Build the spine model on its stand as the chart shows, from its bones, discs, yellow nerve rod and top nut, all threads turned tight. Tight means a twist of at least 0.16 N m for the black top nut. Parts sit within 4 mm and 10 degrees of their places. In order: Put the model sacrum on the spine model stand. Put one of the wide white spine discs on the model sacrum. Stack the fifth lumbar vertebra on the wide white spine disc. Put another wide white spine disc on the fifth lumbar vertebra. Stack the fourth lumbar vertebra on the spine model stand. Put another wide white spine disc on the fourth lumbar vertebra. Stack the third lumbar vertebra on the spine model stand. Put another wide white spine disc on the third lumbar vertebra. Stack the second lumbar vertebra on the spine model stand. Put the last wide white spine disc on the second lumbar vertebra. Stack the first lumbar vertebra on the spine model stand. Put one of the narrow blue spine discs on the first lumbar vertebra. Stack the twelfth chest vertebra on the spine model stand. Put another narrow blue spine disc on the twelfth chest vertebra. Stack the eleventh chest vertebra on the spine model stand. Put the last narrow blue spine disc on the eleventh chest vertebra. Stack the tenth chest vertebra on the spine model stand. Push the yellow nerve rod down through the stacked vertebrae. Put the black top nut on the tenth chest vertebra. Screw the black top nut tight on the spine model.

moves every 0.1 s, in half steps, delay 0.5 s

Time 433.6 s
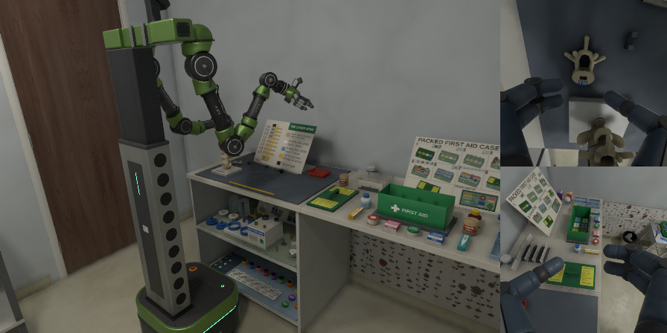C518 R566563638567553448447485417046t500468630i512531631m488531631e471599632 L466657780500600500573500432047t500533629i512469630m488469631e394592729

L498540498
L498528498
L498516498
hold
hold
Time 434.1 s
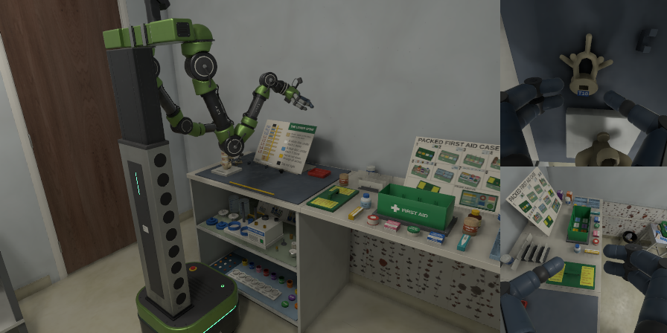C518 R566563638567553448447485417046t500468630i512531631m488531631e471599632 L466667780500600500574500432047t500533629i512469630m488469631e395592730

L498500500
hold
hold
Lt500496500i500504500m500504500
Lt500488500i500512500m500512500
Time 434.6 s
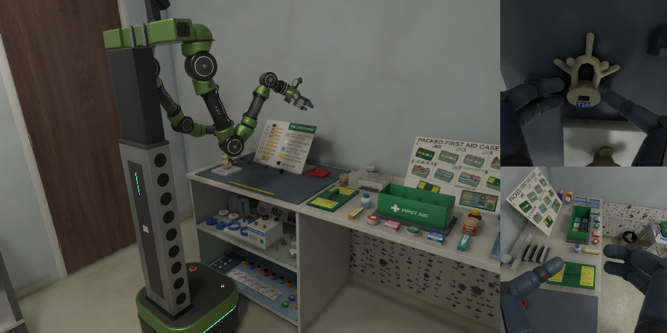C518 R566563638567553448447485417046t500468630i512531631m488531631e471599632 L465673780500600500574500432047t500533629i512469630m488469631e396591731

Lm500512500
Lt500499500i500501500m500501500
Lt500498498i500501499m500500499
Lt500495496i500503497m500502497
Lt500495497i500504498m500503498
Lt500495499i500505499m500504499
Lt500496499
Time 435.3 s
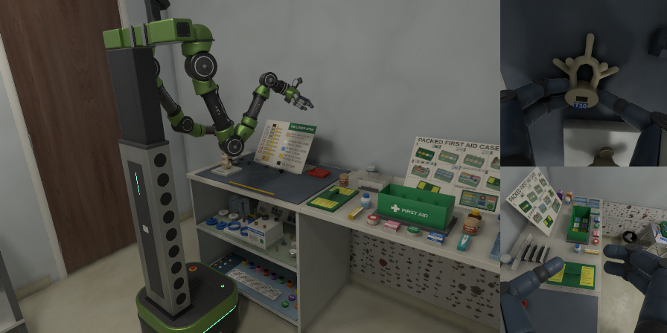C518 R566563638567553448447485417046t500468630i512531631m488531631e471599632 L465673780500600500574500432031t500525630i512476631m488477631e396591731

hold
Lt500495499m500505499
hold
hold
hold
